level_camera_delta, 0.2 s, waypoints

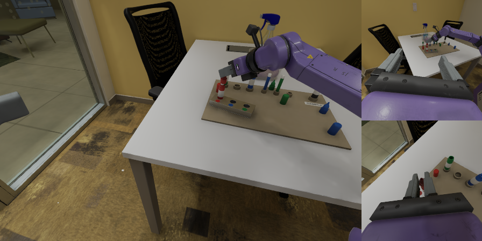R 158 266 581, -44 57 69, 85 0 53, 16. L -227 102 189, 62 8 78, 76 20 -62, 94. Base. Camera 1126, 0 65 76, 100 0 0

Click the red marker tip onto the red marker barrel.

R500520499500500500484 B500500500
